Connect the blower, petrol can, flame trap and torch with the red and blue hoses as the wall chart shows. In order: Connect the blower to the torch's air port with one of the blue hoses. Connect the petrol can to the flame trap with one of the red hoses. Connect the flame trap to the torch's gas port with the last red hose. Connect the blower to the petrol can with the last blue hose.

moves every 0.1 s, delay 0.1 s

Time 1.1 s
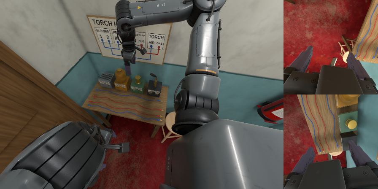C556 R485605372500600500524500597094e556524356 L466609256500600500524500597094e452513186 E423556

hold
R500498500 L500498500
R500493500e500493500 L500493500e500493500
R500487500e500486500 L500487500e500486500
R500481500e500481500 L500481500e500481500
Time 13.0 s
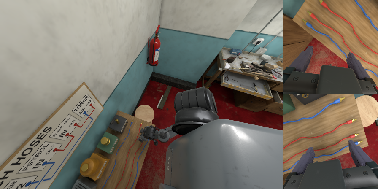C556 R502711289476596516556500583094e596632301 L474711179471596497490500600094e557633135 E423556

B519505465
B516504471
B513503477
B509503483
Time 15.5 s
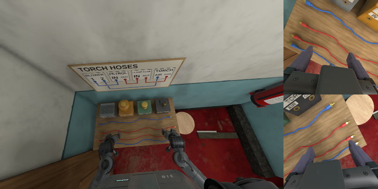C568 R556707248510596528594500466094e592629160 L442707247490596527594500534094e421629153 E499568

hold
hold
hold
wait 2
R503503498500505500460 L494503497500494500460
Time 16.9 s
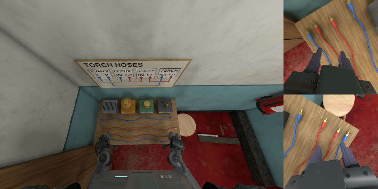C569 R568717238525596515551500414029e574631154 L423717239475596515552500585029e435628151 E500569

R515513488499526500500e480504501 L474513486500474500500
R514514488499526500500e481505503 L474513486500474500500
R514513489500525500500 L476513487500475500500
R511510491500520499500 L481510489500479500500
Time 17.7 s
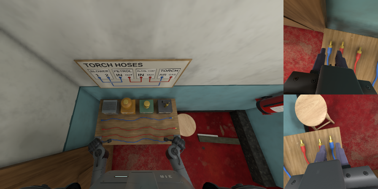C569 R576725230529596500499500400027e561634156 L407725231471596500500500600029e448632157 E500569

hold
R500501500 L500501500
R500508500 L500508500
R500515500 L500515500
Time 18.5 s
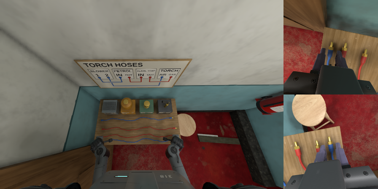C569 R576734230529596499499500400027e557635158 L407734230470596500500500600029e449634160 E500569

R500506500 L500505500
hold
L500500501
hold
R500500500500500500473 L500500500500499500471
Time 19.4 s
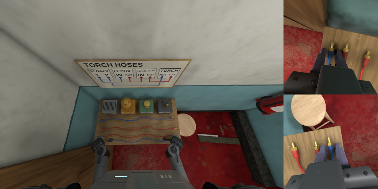C569 R576735230529596499499500400014e557635158 L407735230470596500500500600014e448634160 E500569

hold
hold
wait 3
R500494501500496500500 L500494501500504500500
R500487502500491500500 L500488501500509499500
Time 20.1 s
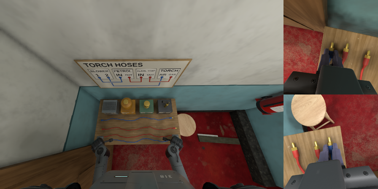C569 R576735230529596500500500400013e557635158 L407735230470596500500500600013e448634160 E500569

R499482503501487501500 L501483502500513499500
R496479505501484501500e521491488 L503479506501517500500
R493478510501482500500 L506478511501518500500
R491480515500481501500 L508480515501518499500
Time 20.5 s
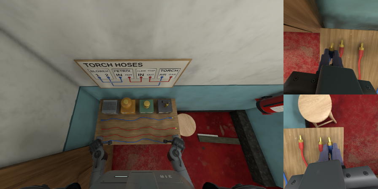C569 R575725233528596508525501403013e566632153 L409725233472596508526499597013e443630153 E500569

R489483518500482501500 L509483519501519499500
R487486519501482501500 L510486520500519499500
R486490521501482501500 L512490521500518499500
R486493522501482501500 L513493523501518499500
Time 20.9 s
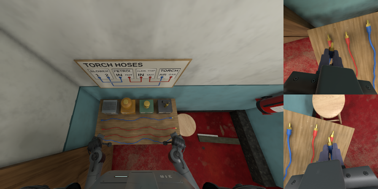C569 R570719240524596515548502412013e573632155 L413719241476596515549498587013e437629152 E500569

R484497523501481501500 L514496524501518499500
R484499524501481501500 L514499524501518499500
R483500524500482501500 L514500525501519499500
R483500524500482501500 L515500525501519499500
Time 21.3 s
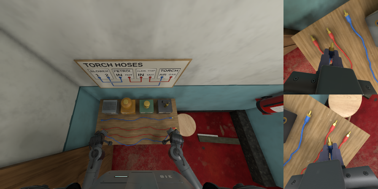C569 R563718251517596522571503430013e577635161 L419718251483596522572497570013e432632156 E500569

R484499524501482501500 L514500524501518499500
R484500523501482501500 L514500524501518499500
R483501522501481501500 L514500524501519499500
R483501523501481501500 L514501524500519500500
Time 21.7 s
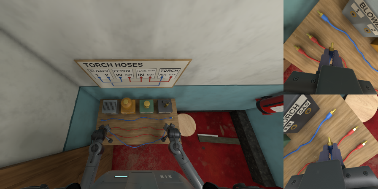C569 R555718263508596527590505456013e577638167 L427718263492596528590495543013e429636162 E500569

R484503522501482501500 L514504523500518500500
R485506521501482501500 L514506522501518499500
R485510520500482501500 L513509521501518499500
R485511518500483501500 L512511520501517499500e494509522
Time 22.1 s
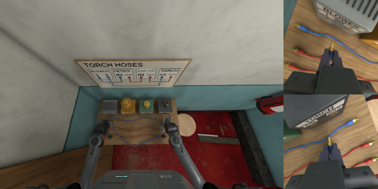C569 R549720271500596529598506480013e574642174 L432720272500596530598495519013e427640171 E500569

R489509515501486501500 L510510516501514499500
R492507510501490501500 L507507510500510499500
R496504504500495500500 L504504504500506499500
hold
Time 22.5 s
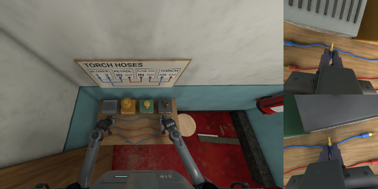C569 R545724277494595530600507499013e573644179 L436724278506595530600493500013e426643177 E500569

hold
hold
R503501505 L498500505
R504501510 L496500510
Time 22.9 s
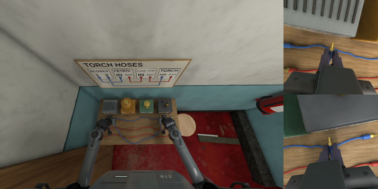C569 R545725278494595529600506499013e573644179 L436724279507595530600493499013e426643178 E500569

R503500511 L496500511
R501500509 L498500509
R500500507 L500500508
R500499509 L500499509
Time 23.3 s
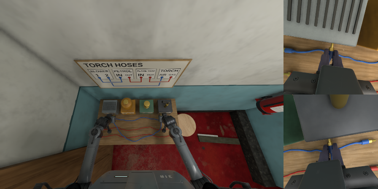C569 R546725282494595529600507499013e572645183 L435724283507595530600493499013e426644182 E500569

R500499511501500500500 L500498511501500500500
R500498515502500500500 L500498515
R500497518502500500500 L499497518502500500500
R500496521503500500500 L499496520503500500500
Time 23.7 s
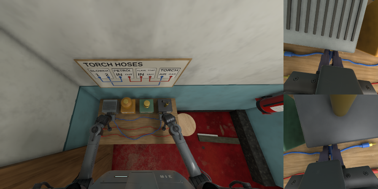C569 R546725285494596529600506499013e571646186 L435724286507595529600493499013e426645186 E500569

R500496519 L499496519
hold
hold
R500497512503500501500 L500497511
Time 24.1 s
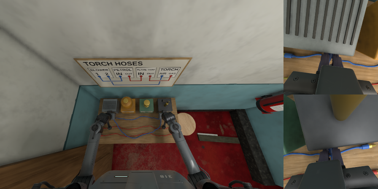C569 R546724286494596528600506499013e570646188 L435724287507596529600493499013e427646187 E500569

R500498507 L500498507502499500500
R500500502502500500500 L500499502
R500500498 L500500498501500500500
R500501497500500500500 L500500497
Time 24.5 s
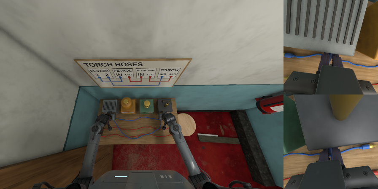C569 R546725285494595529600507500013e571646185 L435724286507595530600493499013e426645184 E500569

hold
hold
L500500499
hold
hold
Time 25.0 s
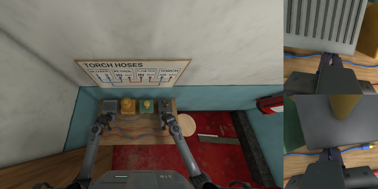C569 R546725285494595530600507499013e571646184 L435724286507595530600493499013e426645184 E500569

hold
R500501496499500500519 L500500498500500500519
hold
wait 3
L500500501
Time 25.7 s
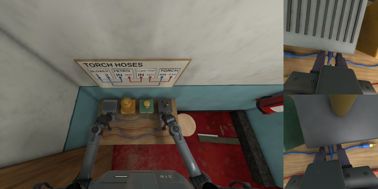C569 R546725284494595529600507499032e571646184 L435724285507595530600493499032e426645184 E500569

hold
hold
R500494497500505500500 L499494496499495500500
R502487494500511499500 L497488491499489500500
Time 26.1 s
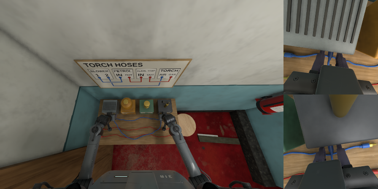C569 R546725284494595529600507498032e571646183 L435724285506595530600493500032e427645183 E500569

R506485487499518499500 L494485486499482501500
R510485482499523499500 L491485482499477501500
R514490478499524499500 L487490478499475501500
R518496475499525499500 L483496474499475501500
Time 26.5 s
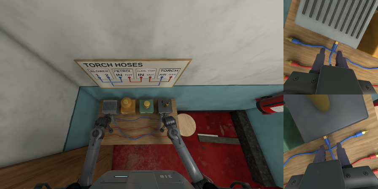C569 R550718276505596528593505465032e575643178 L431718277495596528594494534032e427642174 E500569

R520499473499526499500 L481499472499475501500
R521500473499526499500 L481501471499474501500
R521501473499525498500 L482501472500474502500
R520502473499525498500 L482502472499475502500
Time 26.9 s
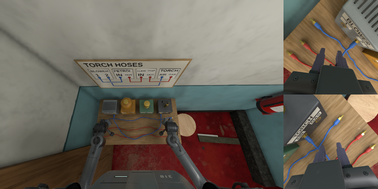C569 R559717264517596522572504431032e579641173 L422717265483596523573496568032e425638166 E500569

R520502472499525499500 L481502471499475501500
R520503472499525499500 L481502471499475501500
R519505472499526499500 L482505471499475501500
R518508474499525498500 L483508474499475501500
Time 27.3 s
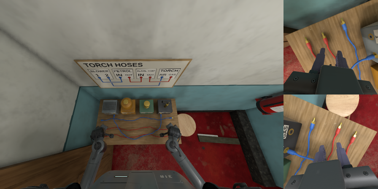C569 R567719251525596513540502408032e578639168 L413719252475596514541498591032e429635161 E500569

R518511475499525498500 L484511474499474501500
R516514477499524499500 L486513476499476501500
R512513482499519499500 L489513481499481501500
R508509487499513499500 L492509487499487501500
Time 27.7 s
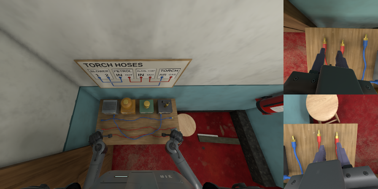C569 R574724241529596502506500400032e570638165 L407724242471596503507499600032e436636162 E500569

R504504494500507500500 L496505494499493500500
R502502498
Re504500501 L500500500
hold
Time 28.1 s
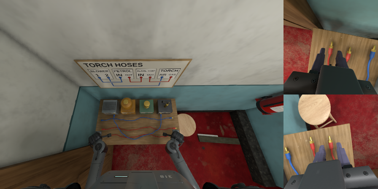C569 R575726239529596500500500400032e569638164 L406725240471596500501500600032e438636162 E500569

hold
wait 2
R500500501
L500500501
hold
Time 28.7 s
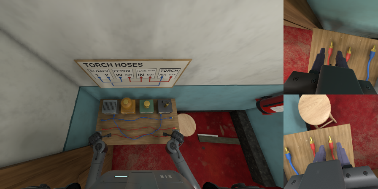C569 R575726239529596500500500400032e569638164 L406725240471596500501500600032e437636162 E500569

hold
hold
R499508500 L500508500e500501502
R499516500500501500500 L500516500
R500517500 L499517500500499500500
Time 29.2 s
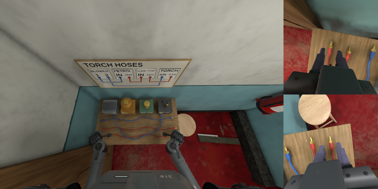C569 R575729239529596500499500400032e566639164 L406729240471596500501500600032e438637163 E500569

R500515501 L500515501
R500513500 L501513500
R500510499 L500510500
R500505499 L501506499
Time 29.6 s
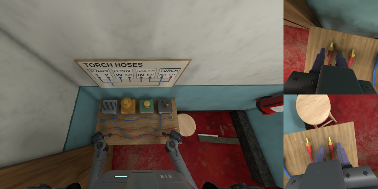C569 R575735239529596500499500400032e563640165 L406734240471596500500500600032e440639166 E500569

hold
L500500500
hold
R500500500500500500468 L500500500500500500468
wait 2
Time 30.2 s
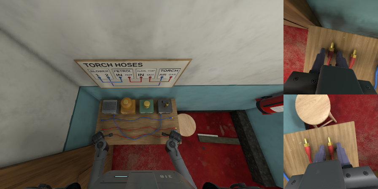C569 R575735239529596500499500400032e563640165 L406735240471596500500500600032e440639166 E500569

hold
hold
hold
hold
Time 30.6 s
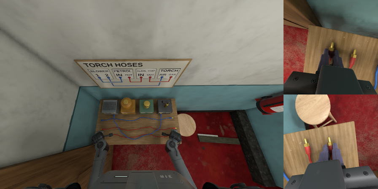C569 R575735239529596500499500400013e563640165 L406735240471596500500500600013e440639166 E500569

hold
R499493501501496500500 L500492501501504500500
R498484502501492501500 L501483502502509499500
R494477503502487502500 L505477503502513498500
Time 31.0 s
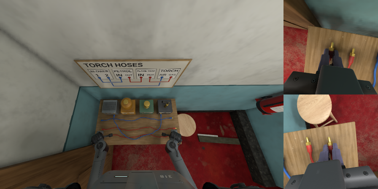C569 R575732240528596502505501400013e565638163 L406732241472596503507499600013e440637163 E500569

R489473507503484503500 L511473507502516498500
R481474511502482503500e520493493 L519474512503518497500
R475478514502482503500e520497501 L524478515503518497500
R472485516503482503500 L528485517503518497500e490496493
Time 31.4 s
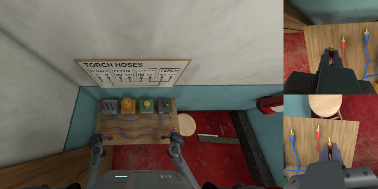C569 R565720245521597514535506406013e573635160 L416720246479597515536494593013e437632156 E500569

R468492517503482503500 L531492518503519497500e491499497
R466496517503482503500 L532496518503519497500
R466498518503482503500 L534499520503518497500
R465500518503481503500 L535500520503518497500
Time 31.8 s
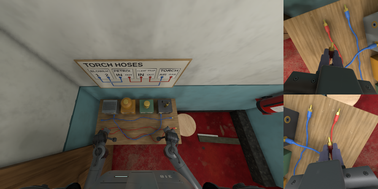C569 R550718253512596523559512420013e575637164 L430718254488596524560488579013e433633157 E500569

R464500518503481503500 L535500519503518497500
R464499517503482504500 L535500518502518496500
R465500517503482504500 L535500518502519496500
R465500517503482503500 L535499518503519497500
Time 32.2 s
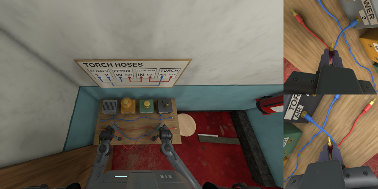C569 R537718261501596529577518438013e573640168 L444718261499596528577483561013e433636161 E500569

R464499517502482503500 L534499518503518497500
R464499517502482503500 L534500518503518497500
R465499517503482504500 L534500518503518497500
R466501515503482504500 L534501517503518497500
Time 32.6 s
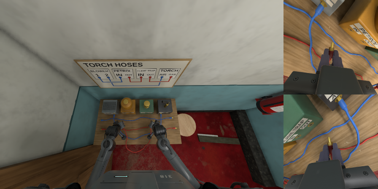C569 R521718269489594532590523463013e569643175 L460718269511594531591477536013e433639167 E500569

R466504515503482503500 L533503517503518496500
R467508515503482503500 L532508516502518496500
R470511514502482503500 L530512515502517497500
R477512511502486503500 L523512511502514498500
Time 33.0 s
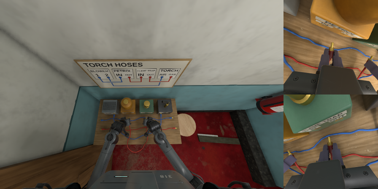C569 R505722276475592530596529493013e563646183 L476722276526592529596472506013e436644177 E500569

R484510507501490502500 L516509507502510498500
R491505502 L508505503501505499500
L502501501
hold
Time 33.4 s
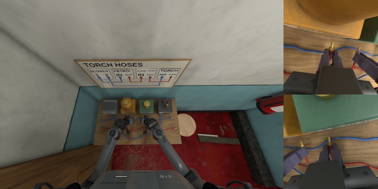C569 R502724277472591529595530499013e560647186 L479724278528591529596470499013e437645181 E500569

R501500500
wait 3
R501500500
hold
hold
